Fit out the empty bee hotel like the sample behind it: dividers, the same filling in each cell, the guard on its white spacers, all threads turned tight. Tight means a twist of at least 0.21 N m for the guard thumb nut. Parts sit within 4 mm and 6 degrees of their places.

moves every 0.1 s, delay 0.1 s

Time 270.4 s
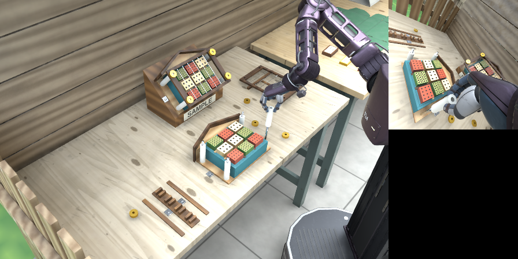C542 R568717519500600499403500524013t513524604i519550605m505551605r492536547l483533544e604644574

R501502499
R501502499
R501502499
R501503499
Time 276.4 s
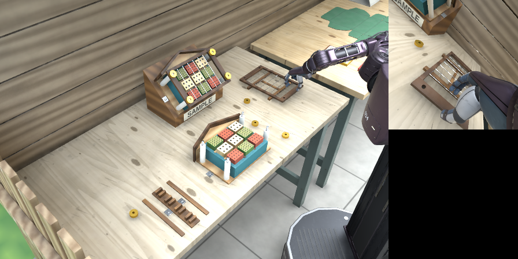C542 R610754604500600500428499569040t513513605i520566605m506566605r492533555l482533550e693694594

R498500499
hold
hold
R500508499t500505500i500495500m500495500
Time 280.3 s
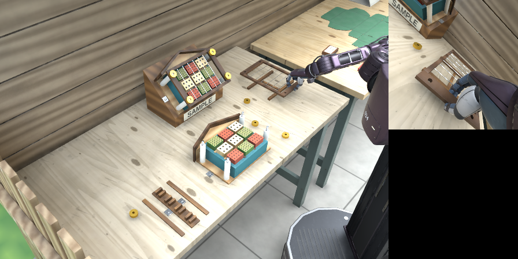C542 R610754604491599508428488569016t513526604i519554605m507554605r492533551l483532545e697697591

hold
hold
hold
R499489499
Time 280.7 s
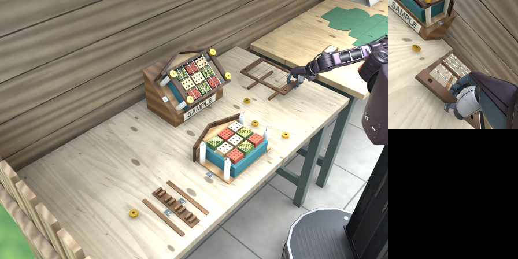C542 R610752604491599508428488569016t513526604i519554606m507554605r492533551l483532545e697696591

R500479499
R500473499
R500471499
R499463499e503489500
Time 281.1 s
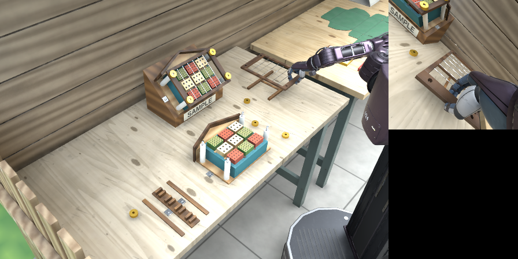C542 R610744604491599508428488569016t513526604i519554606m507554605r492533551l483532545e698693591

R499454499e503488500
R499447499e501478502
R500444499e500463503
R499444498
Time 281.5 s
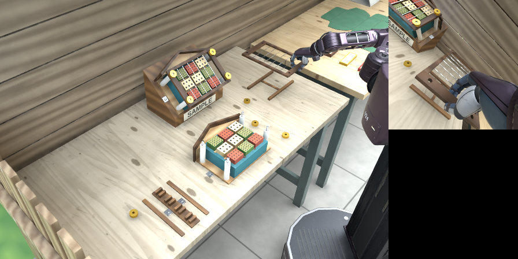C542 R610726604491599508428488569016t513526604i519554606m507554605r492533551l483532545e699687592

R499446498e499460499
R498456499e501462497
R499469499e500469496
R498484499e501484497
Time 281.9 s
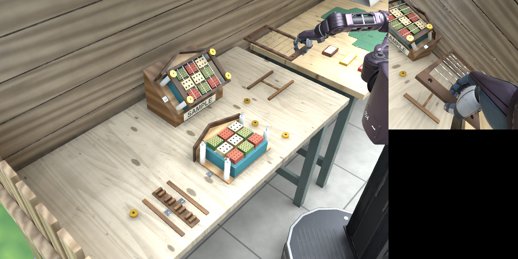C542 R610708604492599508428488569016t513526604i519554606m507554605r492533551l483532545e699671592

R499493500e501493498
Re501500499
hold
hold
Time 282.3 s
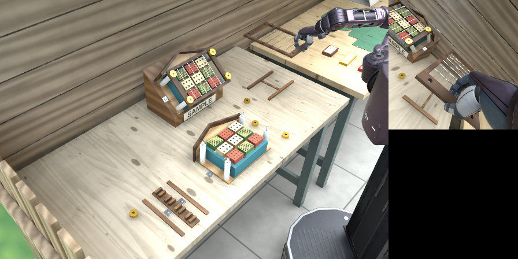C542 R610704604491599508428488569016t513526604i519554606m507555605r492533551l483532545e699667591

R498499498
R494500497501498501500
R487500494502496501500e490507508
R478499491504492501500e482511513
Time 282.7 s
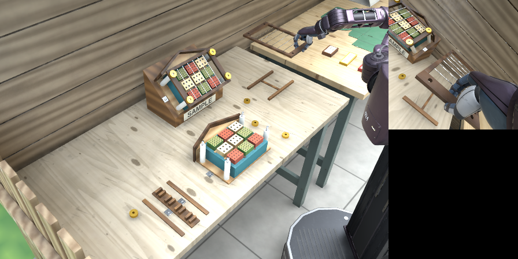C542 R609704604491599508427487567016t513526604i519554606m507555605r492533551l483532545e698668591

R469497486505489501500e473515518
R461494481506485502500e465518520
R454488476507482503500e458518521
R448482470507478504500e448518520
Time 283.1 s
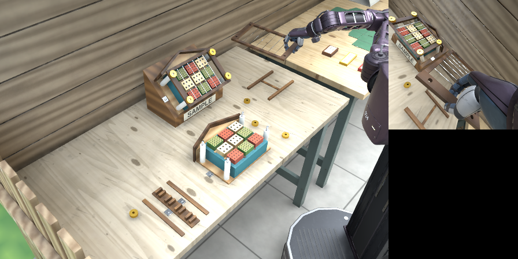C542 R596703598487598513417482553016t513526604i519554606m507555605r492533551l483532545e688673598

R444474462508474505500e440516518
R442464455509471507500e435510514
R443454448509469509500e433500508
R448446443508468510500
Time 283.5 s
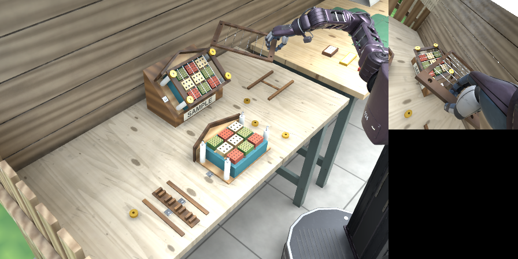C542 R577693586477596517407473524016t513526604i519554606m507555605r492533551l483532545e664679605

R456438438507468510500
R465433435505469511500e446472489
R474429432504470512500e457459485
R485427432503472513500e468453482
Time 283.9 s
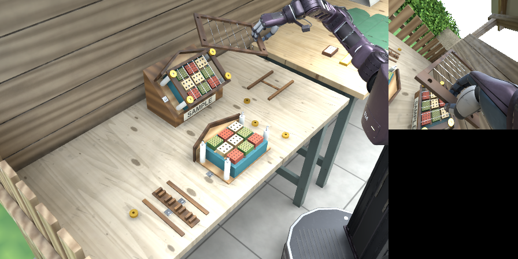C542 R556666559456589510412460475016t512526604i519554606m507555605r492533551l483532545e638672603

R495432435502476512500e475456480
R502440440501480510500e481461480
R506452451500485508500e488467482
R507463462499489507500e494475486
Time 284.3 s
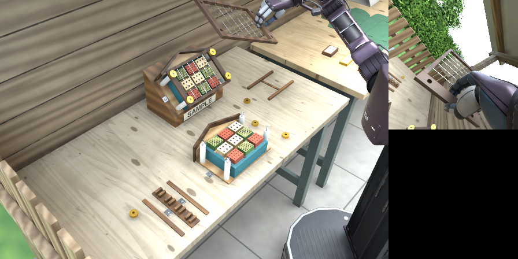C542 R554641534443582498430450448016t512526604i519554605m507555605r492533551l483532545e627654595

R506476474499493505500e497484491
R504488487
R502496495
hold
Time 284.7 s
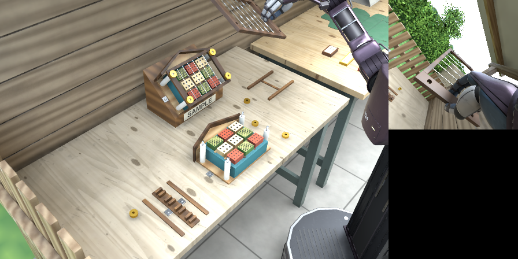C542 R555632525440579492438447443016t512526604i519554605m507555605r492533551l483532545e625646590

hold
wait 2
R502499498
hold
hold
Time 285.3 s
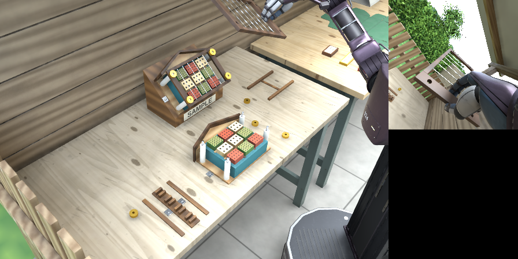C542 R556632525439579492438447443016t512526604i519554605m507555605r492533551l483532545e625646590

hold
R501512499500499498500
R501525500500499496500
R500539501501498493500
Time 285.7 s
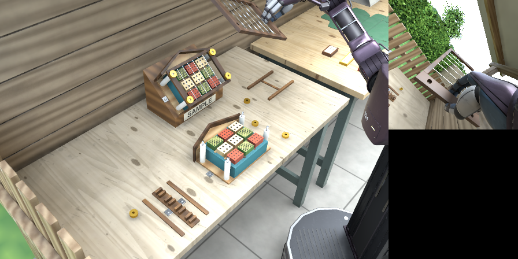C542 R556633525440580492437447443016t512526604i519554605m507555605r492533551l483532545e625646591

R500548502501497491500
R500554502501497490500
R500555502501497490500e505519509
R500555501501497490500
